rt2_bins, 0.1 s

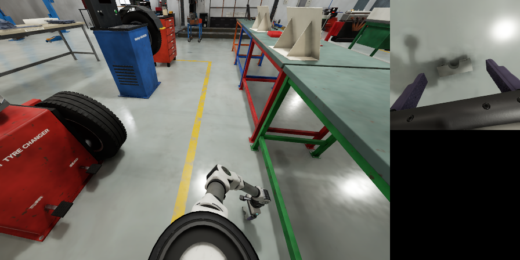R 559 -295 86, -4 14 -99, 99 13 -2, 104. Base. Camera 251 12 1077, 71 10 -69, 14 -99 0

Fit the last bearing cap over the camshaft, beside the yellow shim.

0 128 126 124 128 128 128 33 128 128 128
